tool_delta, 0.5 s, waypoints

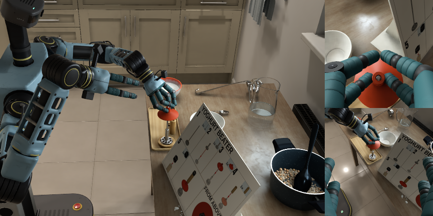R -116 563 906, 46 57 68, 86 -11 -49, 112, tips 19 -66 131, 19 66 131, -19 66 131, -19 -66 131. L 60 830 1191, 65 65 -39, -52 1 -85, 0, tips 19 9 129, 19 -7 128, -19 -15 131, -19 14 130. Base. Camera 1778, 2 58 82, 100 -3 0

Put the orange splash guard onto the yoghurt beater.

R500500500500500500500 L443501549t500500500i500500500m500509497r500492497 B500500500
